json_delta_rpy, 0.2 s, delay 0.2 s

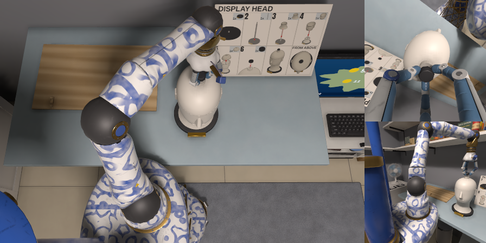R 434 -171 331, -1 0 -100, -1 100 0, 27, tips 0 -19 146, 21 11 146, -18 11 146. Base. Camera -29 -116 1213, 33 0 -94, 1 -100 0

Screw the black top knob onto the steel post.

{"arm": {"position": {"x": 0.8, "y": 0.2, "z": -0.1}, "grip": 0.08}}
